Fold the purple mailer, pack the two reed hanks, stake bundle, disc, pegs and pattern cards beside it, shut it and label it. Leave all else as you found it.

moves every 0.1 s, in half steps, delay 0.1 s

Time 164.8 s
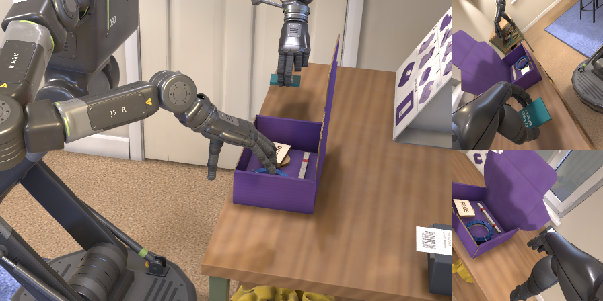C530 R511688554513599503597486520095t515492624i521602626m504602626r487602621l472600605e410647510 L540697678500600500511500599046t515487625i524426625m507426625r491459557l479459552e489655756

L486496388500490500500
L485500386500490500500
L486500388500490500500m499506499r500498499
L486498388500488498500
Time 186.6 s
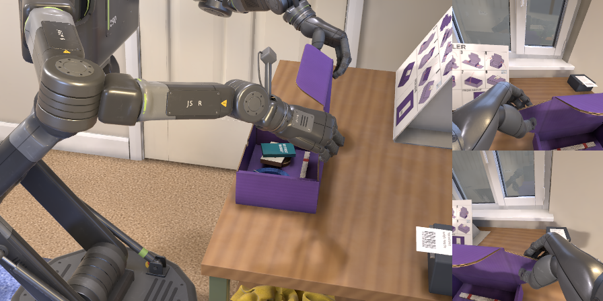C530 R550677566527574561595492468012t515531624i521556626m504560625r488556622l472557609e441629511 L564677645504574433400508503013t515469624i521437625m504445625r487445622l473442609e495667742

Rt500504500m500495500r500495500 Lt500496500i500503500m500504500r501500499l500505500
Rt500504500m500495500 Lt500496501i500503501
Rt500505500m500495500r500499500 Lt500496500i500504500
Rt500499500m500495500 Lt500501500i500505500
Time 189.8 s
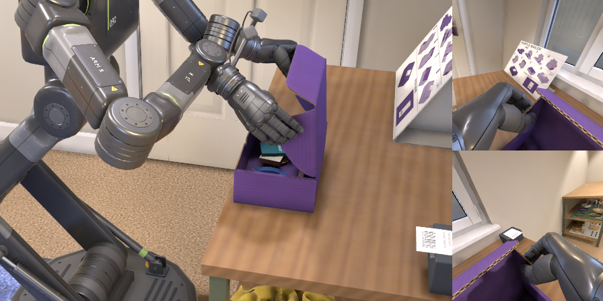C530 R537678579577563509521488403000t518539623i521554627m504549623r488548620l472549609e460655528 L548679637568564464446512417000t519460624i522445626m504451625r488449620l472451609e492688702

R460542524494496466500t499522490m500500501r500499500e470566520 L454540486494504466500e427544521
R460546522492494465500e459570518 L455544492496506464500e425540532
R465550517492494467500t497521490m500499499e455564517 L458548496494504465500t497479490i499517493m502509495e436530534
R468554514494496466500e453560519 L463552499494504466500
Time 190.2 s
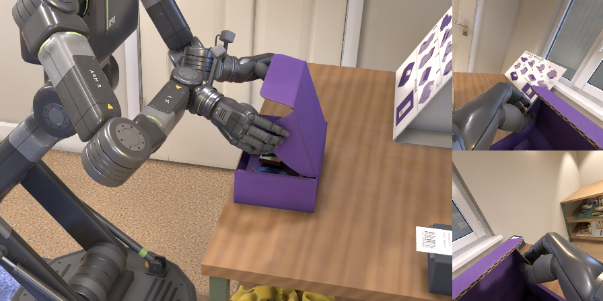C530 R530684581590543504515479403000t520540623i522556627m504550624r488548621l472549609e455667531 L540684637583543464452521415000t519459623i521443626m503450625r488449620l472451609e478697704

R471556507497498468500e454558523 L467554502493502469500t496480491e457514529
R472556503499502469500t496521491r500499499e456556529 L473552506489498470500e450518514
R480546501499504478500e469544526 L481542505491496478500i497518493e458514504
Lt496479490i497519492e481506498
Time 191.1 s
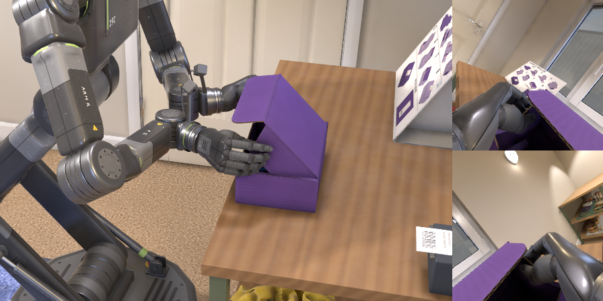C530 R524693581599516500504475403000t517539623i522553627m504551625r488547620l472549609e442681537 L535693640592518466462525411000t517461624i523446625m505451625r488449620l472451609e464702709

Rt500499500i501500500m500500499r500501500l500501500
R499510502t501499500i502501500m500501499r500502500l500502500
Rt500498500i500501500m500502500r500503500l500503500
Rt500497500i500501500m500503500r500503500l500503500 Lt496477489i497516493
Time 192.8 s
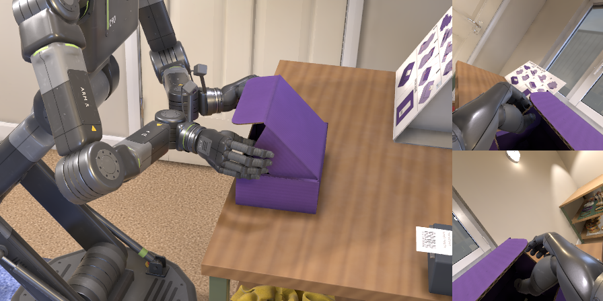C530 R524694581598518501506475403059t515509625i521584626m504584625r487584621l473587609e441682537 L535693640592517465462525411000t517461624i522447625m505451625r488449620l472451609e464702709

R492500500e488514509
R487500499e485514508
R473502500e473518506
R461500499e462516505
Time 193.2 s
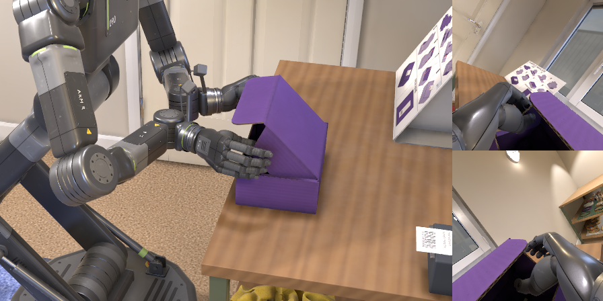C530 R523694581598518501506475403059t515509625i521584626m504584625r488584621l473587609e438684538 L534693640592518465462525411000t517461624i522447625m505451625r488449620l472451609e464702709

R454500498499496502500e454512498
R461498493497492507500e450502489
R475498483495482514500e455480467
R492496473492474518500e469454446
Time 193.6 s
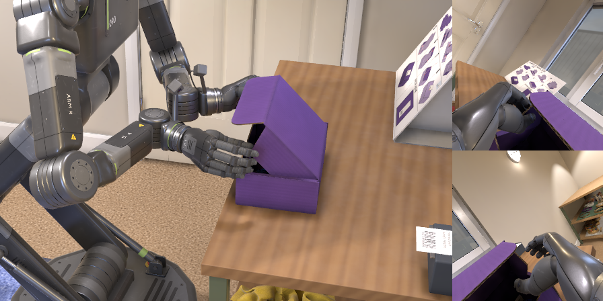C530 R515694581598521504509474404059t515509625i521584626m504584625r488584621l473587609e428686537 L534693640592518465462525411000t517461624i522447625m505451625r488449620l472451609e464702709

R500496467491470523500
R502494467491468523500 Lt495477490i498515493
R503494469491468523500
R503494469491470523500
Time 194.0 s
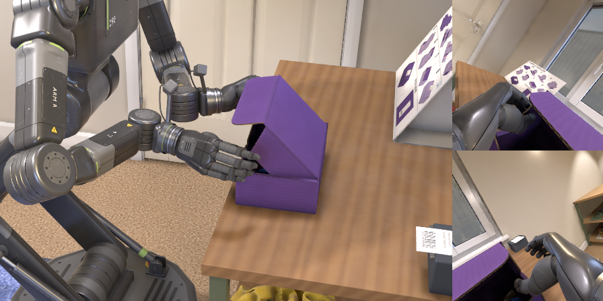C530 R515694576591535521531471409059t515510625i521584626m504584625r488584621l473587609e421674524 L534693640592518465462525411000t517461624i522447625m505451625r488449620l472451609e464702709

R503494469491470525500
R503494469491468525500
R505494468491468525500
R505496468491470523500
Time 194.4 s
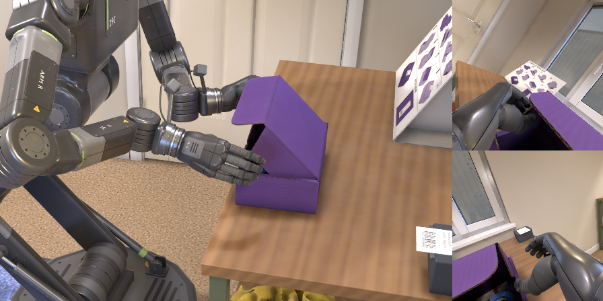C530 R516693571578551536555473421059t515510625i521584626m504584625r488584621l473587609e416657514 L534693640592518465462525411000t517461624i523447625m505451625r488449620l472451609e464702709

R505496468491470523500
R503494470491468525500
R505488478490470525500
R506478490487472524500
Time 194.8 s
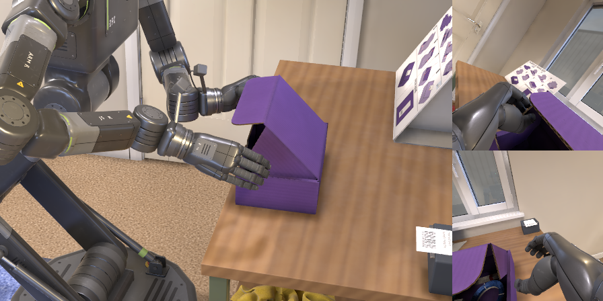C530 R516693566559566547574480436059t515510625i521584626m504584625r488584621l473587609e412643509 L534693640592518465462525411000t517461624i523447625m505451625r488449620l472451609e464702709

R507462511485474522500
R507450529481476523500
R508446541477478524500
R506446544477476524500e577488504
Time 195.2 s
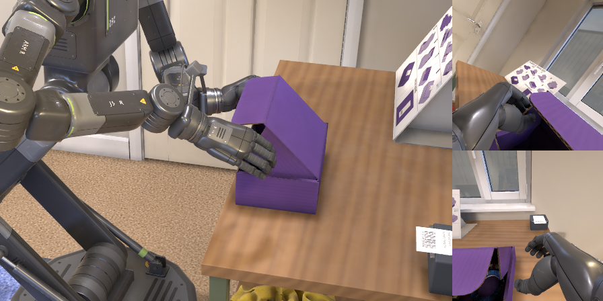C530 R518686567538579549587487452059t515510625i521584626m504584625r488584621l473587609e415636508 L534693640592518465462525411000t517461624i523447625m505451625r488449620l472451609e464702709

R506446544477476524500
R507446546477478524500
R508456560476482520500
R510468578476486512500
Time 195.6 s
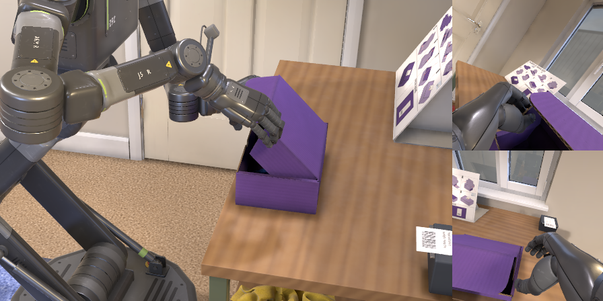C530 R519675576517591539595496468059t515510625i521584626m504584625r488584621l473587609e429633508 L534693640592518465462525411000t517461624i523447625m505451625r488449620l472451609e464702709

R513482598475490506500
R516492609473494500500e655502572
R517498613473494498500e653496589
R517498613473496498500e641494602
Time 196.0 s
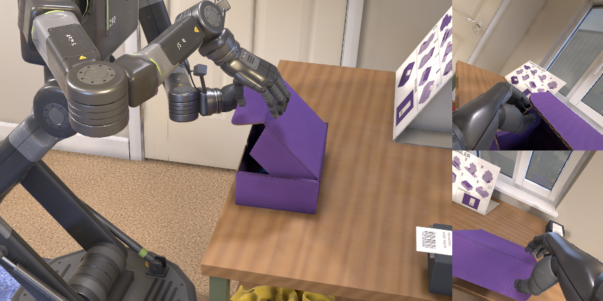C530 R522671594509597523597496476059t515510625i521584626m504584625r488584621l473587609e455633518 L534693640592518465462525411000t517461624i523447625m505451625r488449620l472451609e464702709

R515498614475496498500e631478619
R514498612475496498500e614472625
R510506592479496497500e584482610
R506512568485496497500e553496586
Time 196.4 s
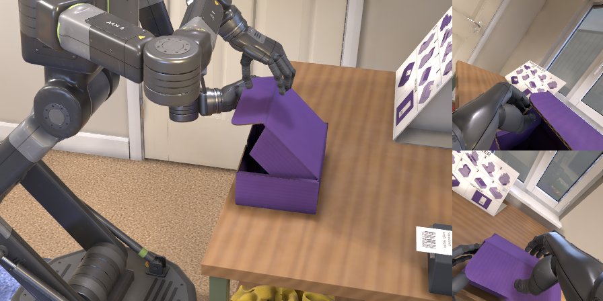C530 R526671616510599505598491480059t515510625i521584626m504584625r488584621l473587609e481629540 L534694640592518465462525411000t517461624i523447625m505451625r488449620l472451609e464702709

R501526537
R499534513
R498540499500500500500
R497536497
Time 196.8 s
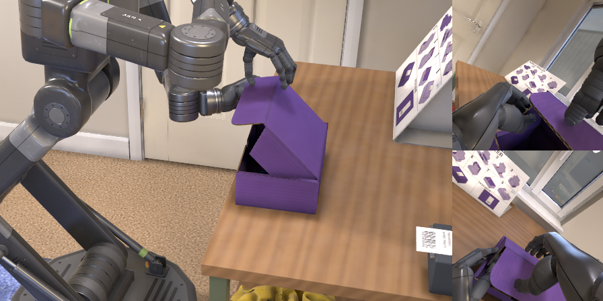C530 R527675625511599498598489483059t515510625i521584626m504584625r488584621l473587609e488630551 L534693640592518465462525411000t517461624i523447625m505451625r488449620l472451609e464702709

R498522499
hold
Rt499500499
hold
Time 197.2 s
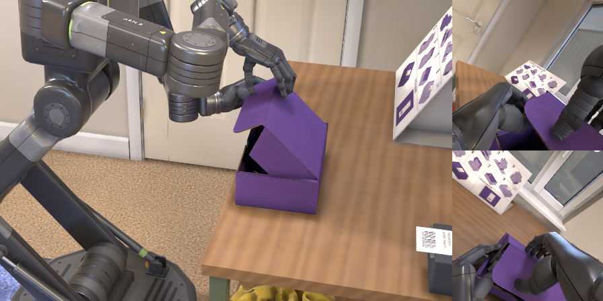C530 R527680625511599498598489483059t515510625i521584626m504584625r488584621l473587609e488633551 L534694640592518465461525411000t517462624i523447625m505451625r488449620l472451609e464702709

hold
Rt500499500
hold
R497500497
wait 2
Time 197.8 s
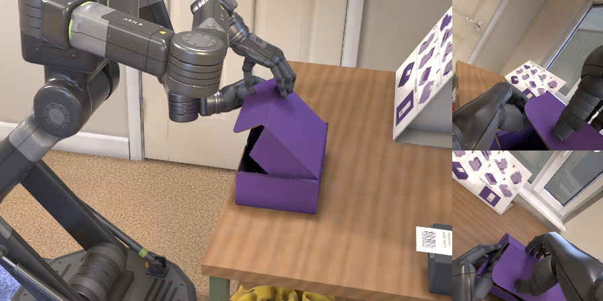C530 R527680625511599498598489483059t515510624i521584626m504584625r488584621l473587609e488633551 L534694640592518465461525411000t517462624i523447625m505451625r488449620l472451609e464702709

Lt497477490m500507496
Lt497489496i498507497m500503498
L497500497t500501500i500499500m501500500
Lm500499500r500499500l500499500
Rt499500501 Lt500502500i501499500m500498500r500498500l500498500
L498500499t499502500i500498500m500498500r500497500l500497500
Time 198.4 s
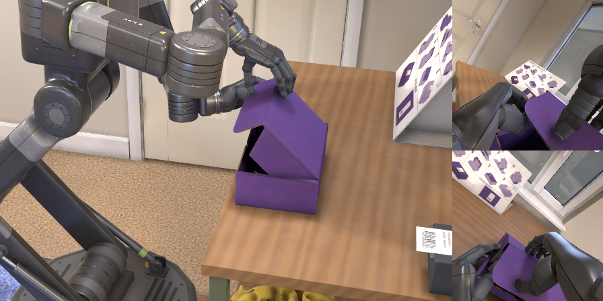C530 R527680625511599498598489483059t515509624i521584626m504584625r488584621l473587609e487633551 L534694640592519465461525411001t517463625i523445625m505450626r488448620l472451609e464702709

Lt499503500i500497500m500497500r500496500l500496500
Lt499508500i500490500m500489500r500491501l499488500
R498502499 Lt499513500i499485500m500484500r500485501l499481500
Lt499516500i499483500m499481500r500481501l500480500
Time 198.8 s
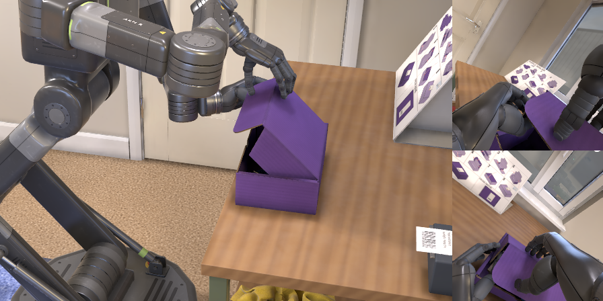C530 R527680625511599498598489483059t515510625i521584626m504584625r488584621l473587609e487633551 L534694640592519465461525412013t516469625i524439625m505442625r488441621l472442609e464702709

Lt499518500i498482500m499481500r500480501l500482501
Lt499518500i499483500m499482500r500485501l500480500
Rt500503500i500497500m500499500 Lt500518500i499482500m500481500r500484501l501484499
Rt501509499i500494500m500497500 Lt500518500i499485500m500481500r500482500l501486496
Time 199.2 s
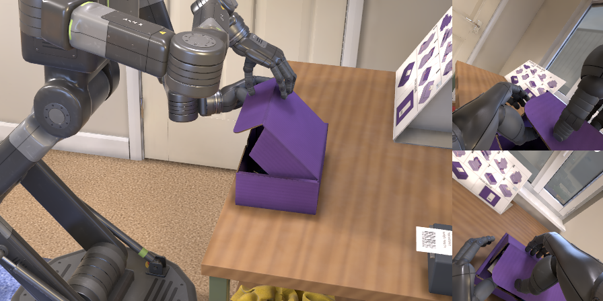C530 R527680625511599498598489483059t515510625i521584626m504584625r488584621l473587609e487633551 L534694640592519465461525411058t515490625i522416625m504418626r488418622l471415610e464702709

Rt501515498i500492499m500496499 Lt500518499i499483500m500481500r500483499l501489496
Rt500507500i500496500m500497500r500494500l500493500 Lt500513498i500487499m500485500r500486499l500487494
Rt500504500i500494500m500495500r500490500l500489500
Rt500503500i500494500m500495500r500490500l500490500 Li500497499r500494500
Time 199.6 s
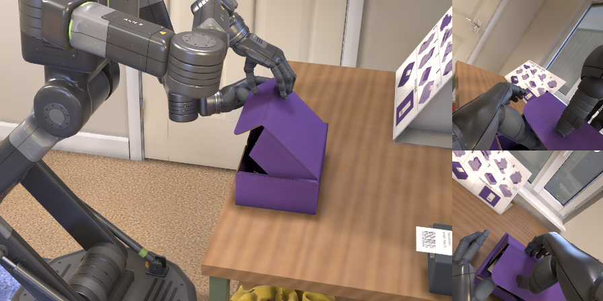C530 R527680625511599498598489483049t515518624i521581625m504581625r488581621l473582610e487633551 L534694640592519465461525411096t515510624i521396625m504396626r488398622l473400605e464702709

Rt500502500r500493500 Li500498499l499497498
Rt500500499i500497500l500498500
Rt500499500r500499500
Rt500499500i500499500m500499500
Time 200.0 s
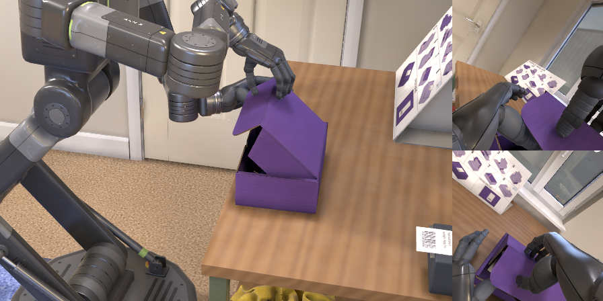C530 R527680625511599498598489483047t515516624i521578626m504578625r487574622l473575609e487633551 L534694640592519465461525411096t515512623i521395624m504394626r488393622l472398604e464702709

Rt500499500
hold
hold
Rt500499500 L496500499
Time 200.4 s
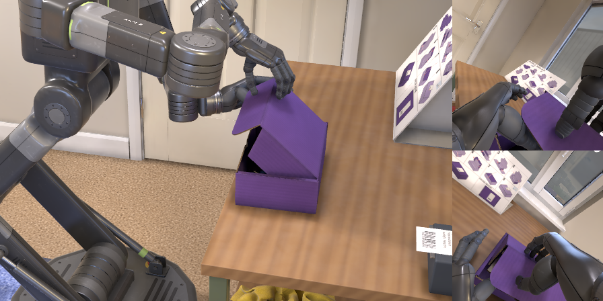C530 R527680625511599498598489483048t515515624i521578626m504578625r487574622l473575609e487633551 L534694640592519465461525411096t515512623i521394624m504394626r488393622l472399604e464702709

hold
L482500504
L465500510
L459500516502504501500
Ri500500499 L463498519503512505500
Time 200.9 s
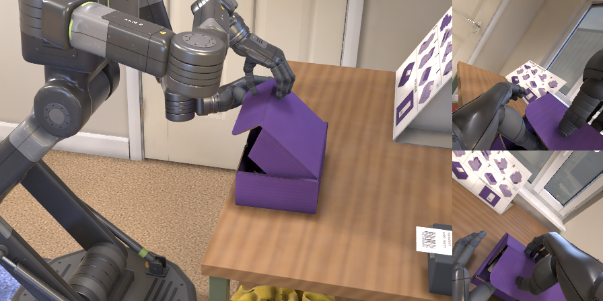C530 R527680625511599498598489483048t515515624i521578626m504578625r487574622l473575609e487633551 L531694641592519465461525412096t515512623i521394624m504394626r488393622l472399604e462702710

L478498522505520513500
L493496524506528517500
L506496523509532519500e528466582
Ri500500501 L507496523509534520500e534458582
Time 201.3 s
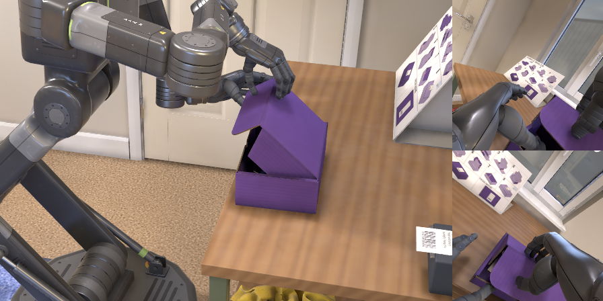C530 R527680625511599498598489483048t515515624i521578625m504578625r487574622l473575609e487633551 L527694645585527454448524418096t515512623i521394624m504394626r488393622l472399604e460700721

L510496518510534518500e535452580
L512496516512534516500e536446576
L515496513513536513500e540438573
L517498512515536511500e541434570
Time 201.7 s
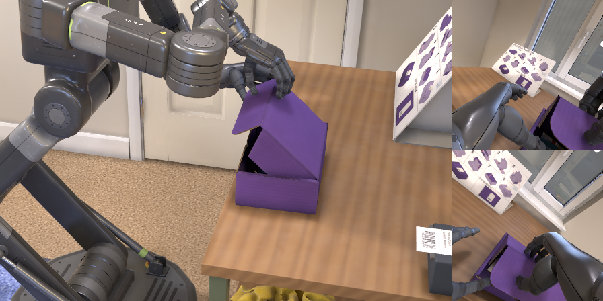C530 R527680625511599498598489483048t515515624i521578626m504578625r487574622l473575609e487633551 L529694648568541439428522434096t515512623i521394624m504394626r488393622l472398604e466691737

L519498512516536508500e540428565
L517498510517536510500
L517498510515536511500
Rt500496500i500505500m500506500r500510500l500512500 L519498510515536511500
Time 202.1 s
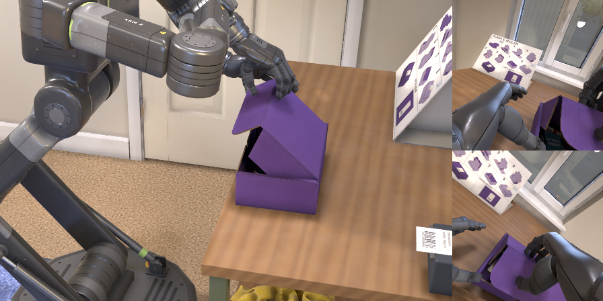C530 R527680625511599498598489483048t515515624i521578626m504578625r487574622l473575609e487633550 L532694650547552429412521457096t515512623i521394624m504394626r488393622l472398604e473678751

Rt499500500i500498500m500499500r500499500l500498500 L521498509517536510500
Rt500496500i500504500m500505500r500508500l500509499 L520498508517536510500
Rt500496500i500503499r500505500l500505499 L525504502516536508500
Rt500495500 L534510496516536507500
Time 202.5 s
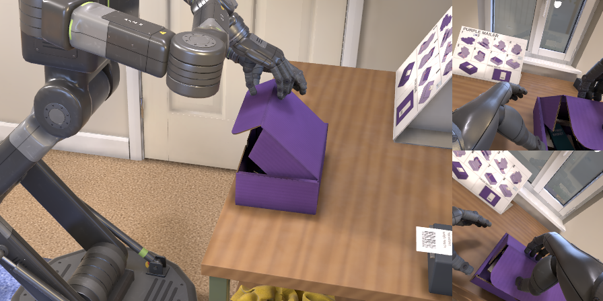C530 R527680625511599498598489483051t515513624i521579626m504579625r487577622l473578610e487633550 L535694652524563426403517483096t515512623i521394624m504394626r488393622l472398604e479663759

Ri500502500 L544516487518536506500
Rt500497500 L551518482519534504500
L552520477519534504500e574452464
L552522475519536504500
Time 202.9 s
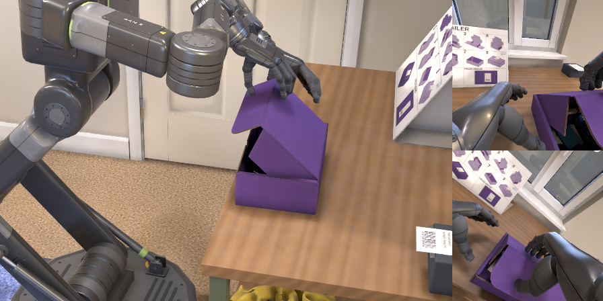C530 R527680625511599498598489483060t515509624i521584625m504583625r487584622l472586609e487633550 L543698650503572431401514510096t515512623i521394624m504394626r488393622l472398604e487654758

L550522476519536504500
Rt500500501 L545520473519536502500
L533518474517532502500
Rt500501500 L515514476513526501500
